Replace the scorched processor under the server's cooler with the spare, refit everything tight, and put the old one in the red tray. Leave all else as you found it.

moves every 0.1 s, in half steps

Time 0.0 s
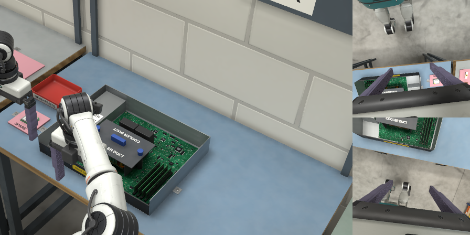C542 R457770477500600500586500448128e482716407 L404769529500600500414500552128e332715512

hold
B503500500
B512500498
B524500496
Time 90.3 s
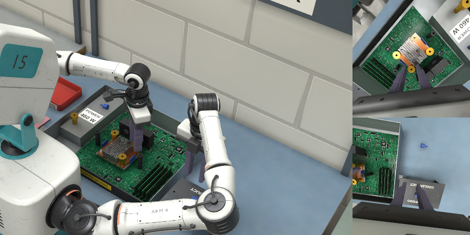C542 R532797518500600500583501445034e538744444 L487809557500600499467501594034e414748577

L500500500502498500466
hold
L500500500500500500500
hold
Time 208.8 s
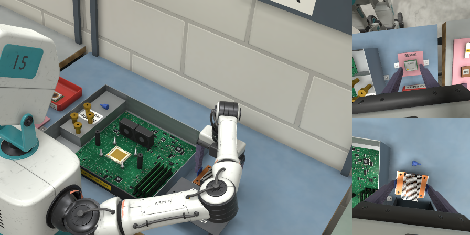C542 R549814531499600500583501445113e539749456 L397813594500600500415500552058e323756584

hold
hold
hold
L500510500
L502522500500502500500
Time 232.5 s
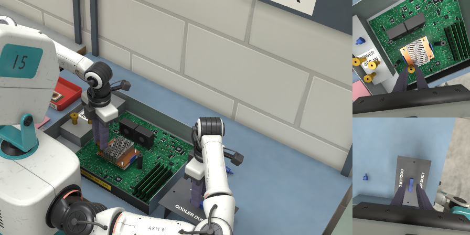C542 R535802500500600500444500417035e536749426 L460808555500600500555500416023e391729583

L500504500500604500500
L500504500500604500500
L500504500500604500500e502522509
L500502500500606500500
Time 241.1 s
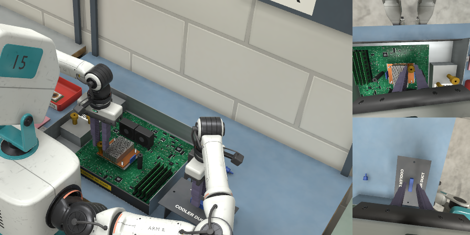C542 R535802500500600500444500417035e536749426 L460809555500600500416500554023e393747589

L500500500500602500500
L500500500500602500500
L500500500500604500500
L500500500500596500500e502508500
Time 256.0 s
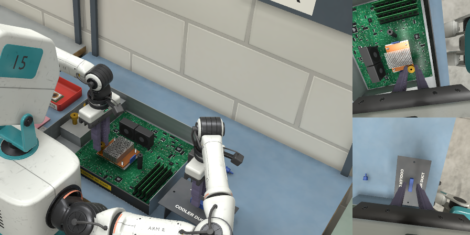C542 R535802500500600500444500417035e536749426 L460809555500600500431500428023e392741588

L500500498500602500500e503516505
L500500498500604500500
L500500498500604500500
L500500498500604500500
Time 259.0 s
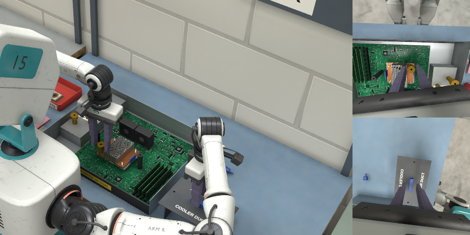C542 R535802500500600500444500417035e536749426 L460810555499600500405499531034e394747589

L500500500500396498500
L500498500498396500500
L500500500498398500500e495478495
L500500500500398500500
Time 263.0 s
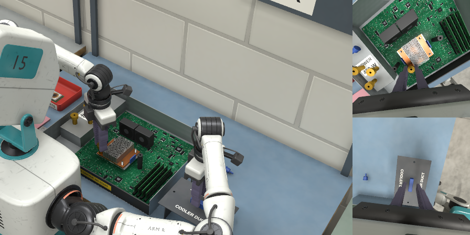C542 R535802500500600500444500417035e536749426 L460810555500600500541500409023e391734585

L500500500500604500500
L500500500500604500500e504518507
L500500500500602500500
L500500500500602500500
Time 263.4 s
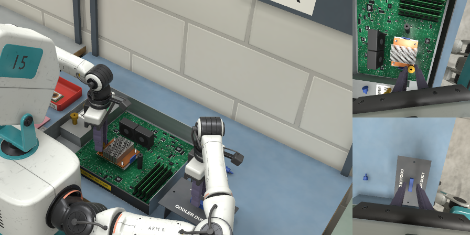C542 R535802500500600500444500417035e536749426 L460810555500600500464500407023e392739587

L500500500500604500500
L500500500500604500500
L500500500500604500500e503516505
L500500500500604500500
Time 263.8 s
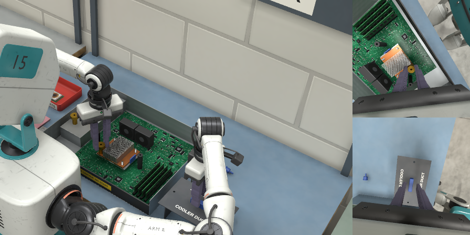C542 R535802500500600500444500417035e536749426 L460810555500600500408500461023e393744588

L500502500500604500500
L500502500500602500500
L500502500500602500500
L500502500500604500500e501512502
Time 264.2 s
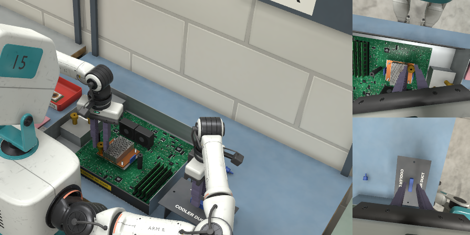C542 R535802500500600500444500417035e536749426 L460810555500600500407500538023e394748589

L500502500500604500500
L500502500500604500500
L500502500500604500500
L500502500500604500500
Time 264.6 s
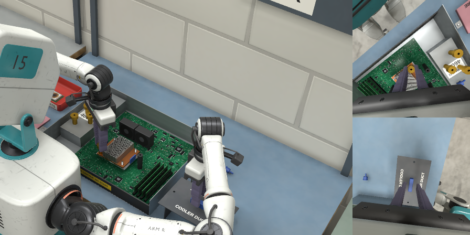C542 R535802500500600500444500417035e536749426 L460810555500600500463500593023e394751590

L500502500500596500500
L500502500500558500500
L500502500500520500500
hold
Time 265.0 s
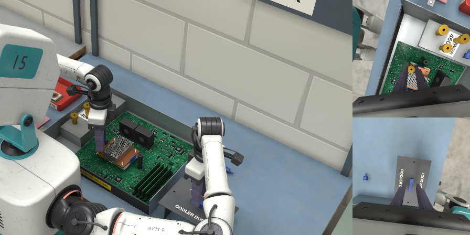C542 R535802500500600500444500417035e536749426 L460810555500600500508500600023e395753590

hold
L500502500500500500511
L500500500
hold
hold
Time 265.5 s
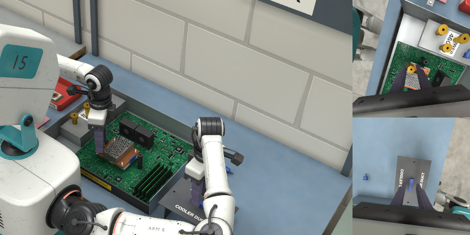C542 R535802500500600500444500417035e536749426 L460810555500600500508500600034e395753590

L500500500500496500500
L500500500500472500500e496488499
L500500500500452500500
L500498500500466500500
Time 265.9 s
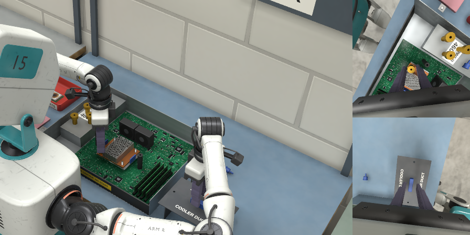C542 R535802500500600500444500417035e536749426 L460810555500600500486500599034e394752590

hold
hold
L500500500500500500466
hold
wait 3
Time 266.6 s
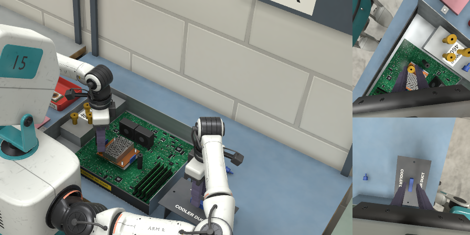C542 R535802500500600500444500417035e536749426 L460810555500600500484500599025e394751590

hold
L500500500500504500500
L500500500500526500500
L500500500500550500500
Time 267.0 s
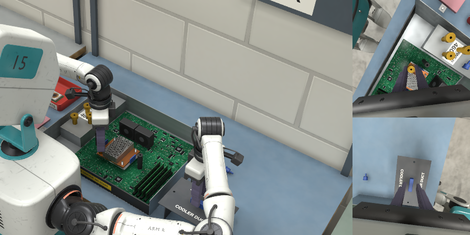C542 R535802500500600500444500417035e536749426 L460810555500600500492500600024e394752590

L500500500500560500500
L500500500500556500500
L500500500500534500500
hold
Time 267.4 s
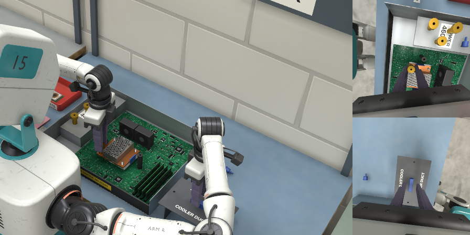C542 R535802500500600500444500417035e536749426 L460810555500600500530500596024e395754590

hold
L500500500500500500510
hold
hold
hold
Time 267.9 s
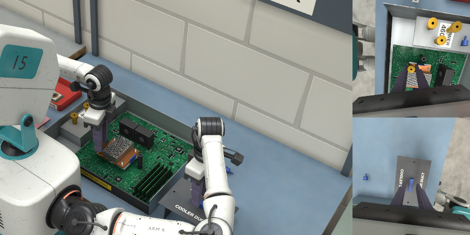C542 R535802500500600500444500417035e536749426 L460810555500600500530500595035e395754590

hold
hold
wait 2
L500486500500456500500
L500470500500414500500
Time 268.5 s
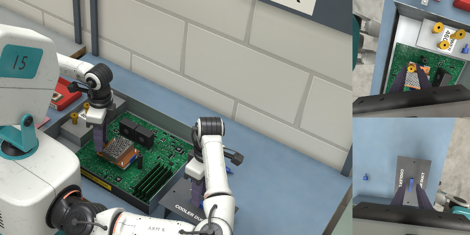C542 R535802500500600500444500417035e536749426 L460808555500600500507500600034e395753590

L500468500500400500500e495466495
L500474502498398500500e493466494
L496478509498398500500
L494482515500400500500
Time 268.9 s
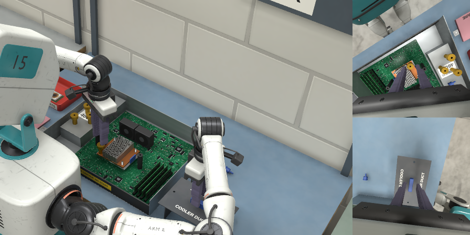C542 R535802500500600500444500417035e536749426 L460802556500600500435500576034e393746589

L491490520500400500500
L490496522500398500500
L490498524500398500500e479482501
L490498524500400500500e478478498
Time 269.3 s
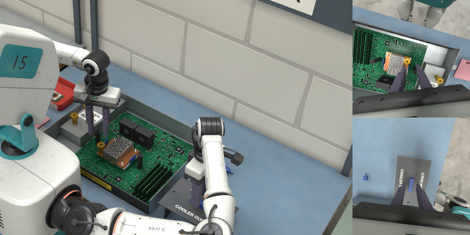C542 R535802500500600500444500417035e536749426 L457801562500600500400500509034e389742589

L490498524500400500500e480482499
L490500522498398500500e482484499
L492500523500398500500
L490500522500400500500
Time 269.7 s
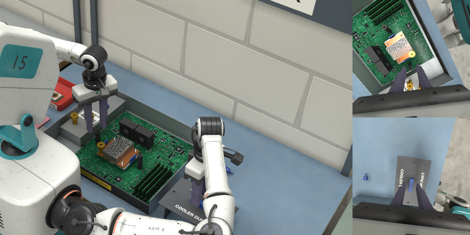C542 R535802500500600500444500417035e536749426 L455801567500600500423500436034e384738589

L490500524500400500500
L490500524500398500500
L492500523500398500500e483480496
L490500522500400500500e483478494
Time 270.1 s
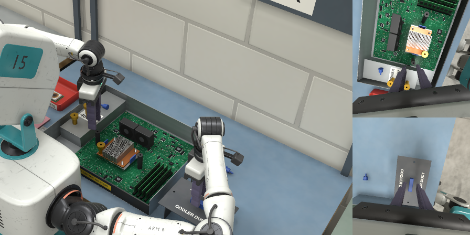C542 R535802500500600500444500417035e536749426 L453801572500600500491500400034e380735589

L490500524500400500500e483482494
L490500524500400500500
L490500524500398500500
L490500522500398500500
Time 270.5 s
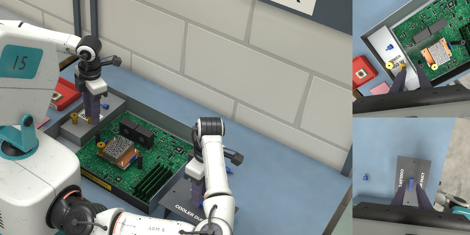C542 R535802500500600500444500417035e536749426 L451801577500600499564499423034e377731588

L490500522500400500500
L490498524502400500500e490478489
L490500524500398500500e491476487
L493500521500406500500
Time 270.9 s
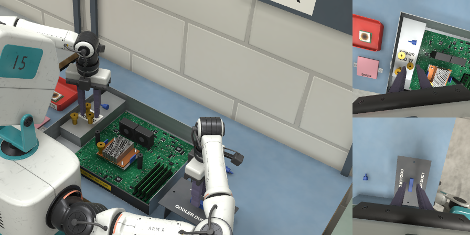C542 R535802500500600500444500417035e536749426 L449801583501600500599499489034e374727586

L495500513500442500500
hold
hold
hold
L502508499
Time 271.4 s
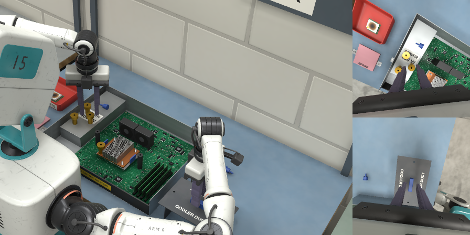C542 R535802500500600500444500417035e536749426 L448801584500600500600500506034e373726585

L502514499
L502518500
L500516500
L500510500
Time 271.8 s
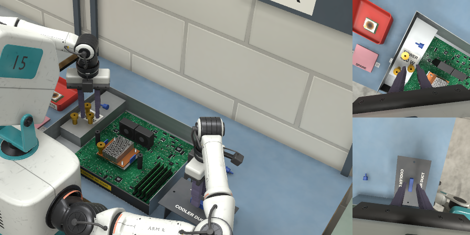C542 R535802500500600500444500417035e536749426 L449804583500600500600500505034e374727586

L500504500
hold
hold
L500500500500500500465
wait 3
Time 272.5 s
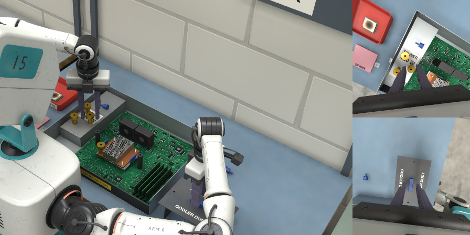C542 R535802500500600500444500417035e536749426 L449805583500600500600500505034e374728586

hold
hold
hold
hold
L500488500500488500500
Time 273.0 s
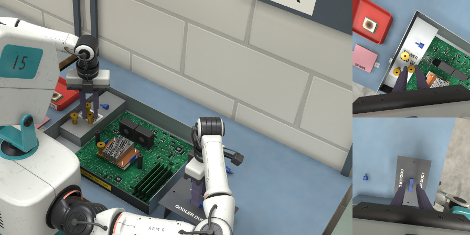C542 R535802500500600500444500417035e536749426 L449805583500600500600500507024e374728586

L500478500500476500500
L500474500500472500500
L503476497500472502500
L525478482500472502500
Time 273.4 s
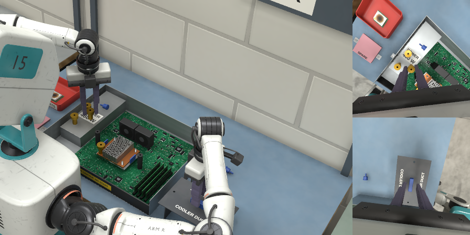C542 R535802500500600500444500417035e536749426 L450799583500600500596500528024e374725584

L550482467500472500500
L567490455500474500500
L575496451500474500500
L579500448500472498500
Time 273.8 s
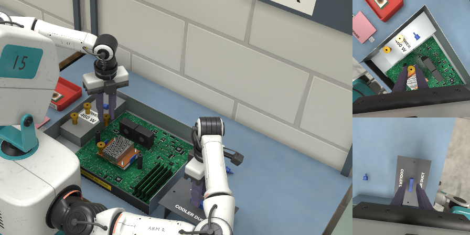C542 R535802500500600500444500417035e536749426 L465797573499600500588501547024e388722578

L580500446500472498500
L579500448500474498500
L577500450500474498500
L565506457500472498500
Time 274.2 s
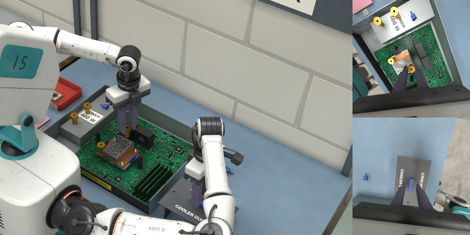C542 R535802500500600500444500417035e536749427 L482797561500600500576500565024e406723569

L550512465500472500500
L529516483500474500500
L510520494500474498500
L500522500500472498500
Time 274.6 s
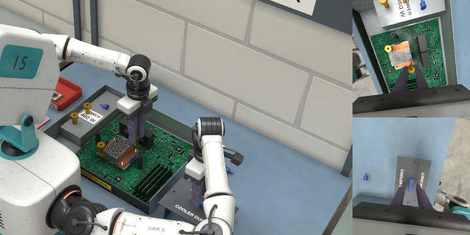C542 R535802500500600500444500417035e536749426 L487802557500600500560500580024e413725564

L498520501500472500500e501496496
L500520500498474500500e501496494
L500516500500476500500e501498496
L500510500500486500500
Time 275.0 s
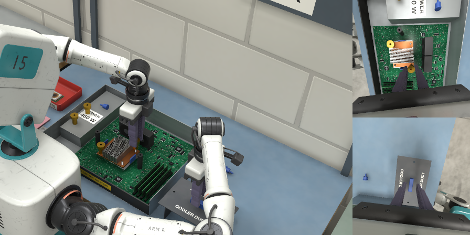C542 R535802500500600500444500417035e536749426 L487805558500600500544500590024e413724563

hold
L500500500500498500500
hold
hold
L500500502
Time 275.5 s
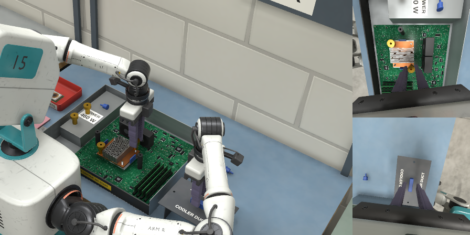C542 R535802500500600500444500417035e536749426 L487806557500600500543500590024e413724563

L500502502500508500500
L500502500500546500500
L500502500500586500500
L500502500500602500500
